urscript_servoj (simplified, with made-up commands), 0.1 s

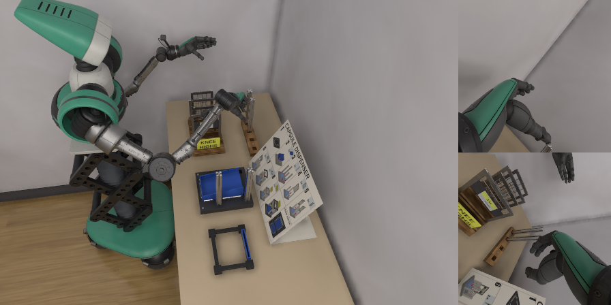R joints 56 27 -27 92 67 -82 -64, 591 -118 285, 52 0 -85, 1 100 0, 30, tips 15 24 125, 24 69 125, 7 69 126, -10 40 66, -22 39 60. L joints -1 6 14 138 21 -38 66, 499 252 374, 81 -59 -5, -58 -76 -29, 96, tips 15 12 123, 21 -106 124, 4 -106 125, -13 -107 122, -28 -104 102. Torso joints 318. Base. Camera 332 -1114 1209, 14 65 -75, 98 -18 3
right: servoj([0.9724, 0.4779, -0.4670, 1.5976, 1.1613, -1.4335, -1.1251])
right: rq_move(174)
right: set_thumb([0.015, 0.024, 0.125])
right: set_index([0.024, 0.069, 0.125])
right: set_middle([0.007, 0.069, 0.126])
right: set_ring([-0.010, 0.040, 0.066])
right: set_little([-0.022, 0.039, 0.060])
left: servoj([-0.0176, 0.0966, 0.2390, 2.4131, 0.3744, -0.6627, 1.1481])
left: rq_move(0)
left: set_thumb([0.015, 0.012, 0.123])
left: set_index([0.021, -0.106, 0.124])
left: set_middle([0.004, -0.106, 0.125])
left: set_ring([-0.013, -0.107, 0.122])
left: set_little([-0.028, -0.104, 0.102])
set_torso([0.318])
set_base([0.000, 0.000, 0.0000])

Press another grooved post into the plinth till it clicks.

right: servoj([1.0741, 0.3439, -0.5475, 1.4428, 1.0905, -1.3844, -1.1163])
right: set_index([0.024, 0.068, 0.125])
right: set_middle([0.007, 0.070, 0.126])
left: servoj([-0.0180, 0.0983, 0.2397, 2.4125, 0.3771, -0.6617, 1.1479])
set_base([0.000, 0.000, 0.0001])
